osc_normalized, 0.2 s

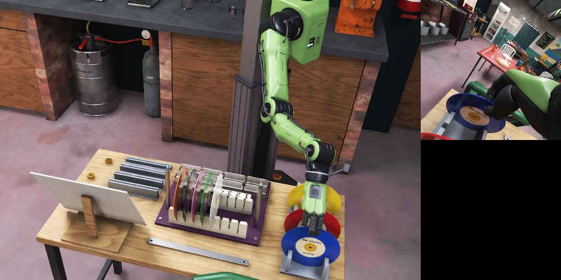R 646 -550 965, 11 -8 -99, 59 -80 13, 12, tips 15 33 124, 24 60 125, 7 61 125, -10 40 66. Base. Camera 1116 -1383 1956, -60 53 -60, 64 77 4

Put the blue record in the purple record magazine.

[0.000, 0.000, 0.000, 0.000, 0.000, 0.000, 0.83, 0.005, 0.028, -0.001, 0.000, -0.025, 0.000, 0.000, -0.025, 0.000, 0.000, 0.000, 0.000, 0.000, 0.000, 0.000]
